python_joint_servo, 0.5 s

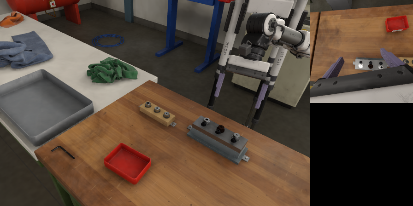R joints -33 104 72 70 102 84 -35, 945 -40 264, 54 -3 -84, -6 -100 0, 110. Torso joints 579. Base. Camera 1544 -63 679, -72 -30 -63, -39 92 2
arm.servo_j([-0.568, 1.812, 1.262, 1.223, 1.779, 1.471, -0.612])
arm.gripper.move(0.110)
torso.move(0.579)
base.move(0.000, 0.000, 0.000)

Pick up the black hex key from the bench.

arm.servo_j([-0.565, 1.812, 1.264, 1.221, 1.780, 1.471, -0.613])
base.move(0.090, -0.053, -0.111)
